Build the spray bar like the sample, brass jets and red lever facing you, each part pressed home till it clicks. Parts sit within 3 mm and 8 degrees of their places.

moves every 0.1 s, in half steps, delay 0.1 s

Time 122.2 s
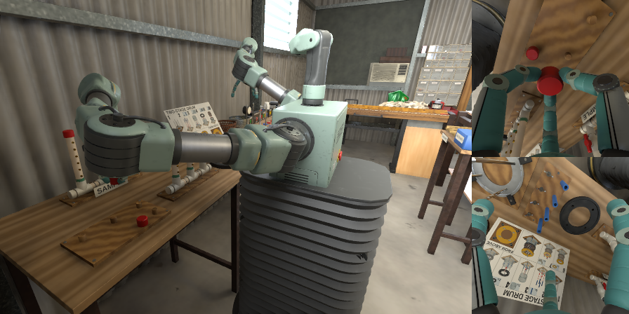C520 R518532585500600500452500412142t500418647i571541647m429541647e513498520 L419567409499600500413499451026t500521646i518489645m482489646e453524352

L558410631
L561418635
L562424637
L562430639
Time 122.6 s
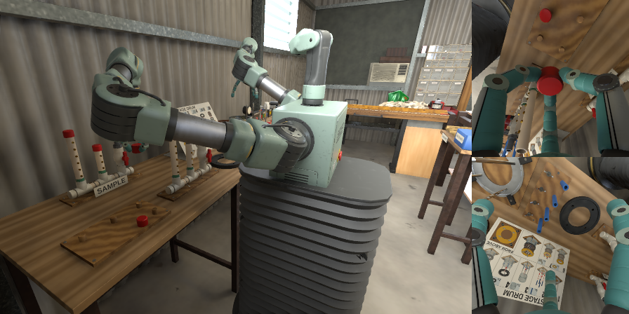C520 R518532585500600500452500412142t500418647i571541647m429541647e513498520 L429552432499600499413499451026t500521646i518489645m482489646e449514371

L563434641
L566444644
L566454646
L567476648
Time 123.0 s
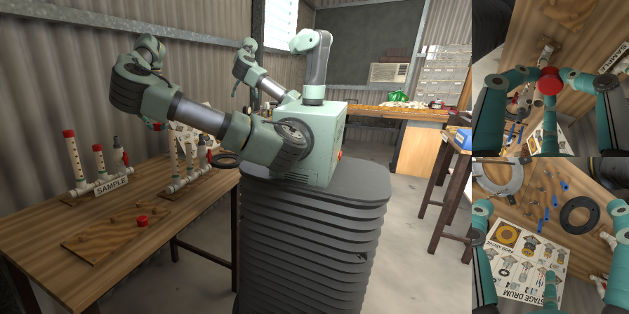C520 R518532585500600500452500412142t500418647i571541647m429541647e513498520 L439542456499600499413499451026t500521646i518489645m482489646e450505394

L566498644
L558536630
L550568609
L535596576
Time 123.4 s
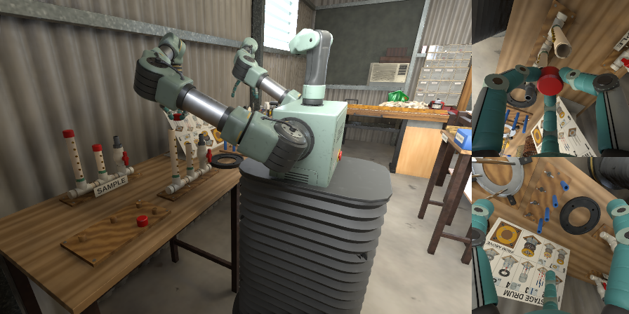C520 R518532585500600500452500412142t500418647i571541647m429541647e513498520 L449543480499600499413499451026t500521646i518489645m482489646e453507416

L521606546
L509594518
L505572505
L503538497
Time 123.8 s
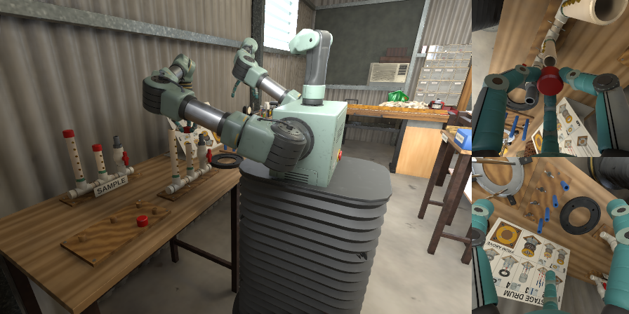C520 R518532585500600500452500412142t500418647i571541647m429541647e513498520 L453558489500600499413499451026t500521646i518489645m482489646e451517421

hold
L501502498
L501498498
hold
